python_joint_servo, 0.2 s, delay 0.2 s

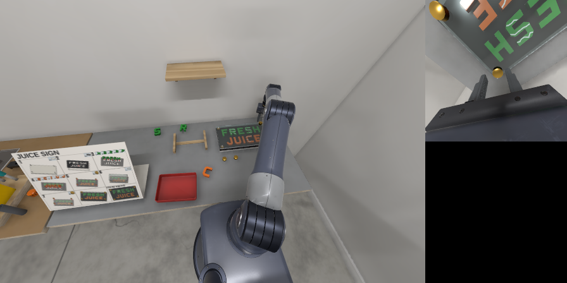R joints 25 76 26 0 78 0, 666 -287 78, 0 0 -100, 42 91 0, 42. Torso joints 590. Base. Head -8 52. Camera 16 142 749, 61 -8 -79, -14 -99 0
arm.servo_j([0.442, 1.328, 0.456, -0.004, 1.354, -0.009])
arm.gripper.move(0.042)
torso.move(0.590)
base.move(0.000, 0.000, 0.000)
head.move(-0.139, 0.909)

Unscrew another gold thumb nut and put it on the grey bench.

arm.servo_j([0.437, 1.372, 0.423, -0.004, 1.344, -0.003])
arm.gripper.move(0.034)
head.move(-0.138, 0.909)
